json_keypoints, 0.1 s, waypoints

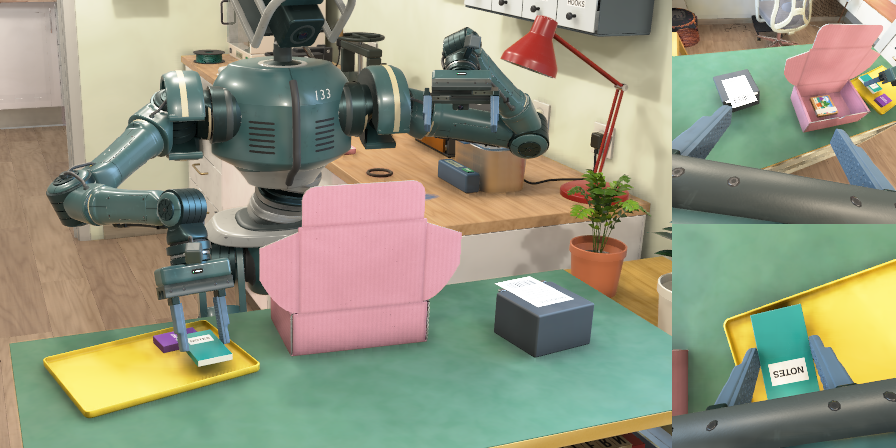R 606 -252 44, 41 8 -91, 21 -98 0, 55. L 353 264 308, 77 -30 -56, -38 -92 -4, 110. Base. Camera 1960 -426 697, -91 26 -32, 27 96 2
{"right": {"points": [557.1, -261.8, 153.5, 598.4, -215.2, 44.3, 614.0, -288.5, 44.6]}, "left": {"points": [260.3, 299.8, 375.8, 327.7, 204.0, 305.8, 377.7, 323.9, 310.5]}, "base": [0.0, 0.0, 0.000]}

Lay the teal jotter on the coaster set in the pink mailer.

{"right": {"points": [478.2, -148.6, 224.0, 521.6, -108.5, 113.4, 528.1, -181.0, 113.6]}, "left": {"points": [260.1, 299.9, 375.8, 327.6, 204.0, 305.8, 377.6, 324.0, 310.5]}, "base": [0.0, 0.1, 0.000]}
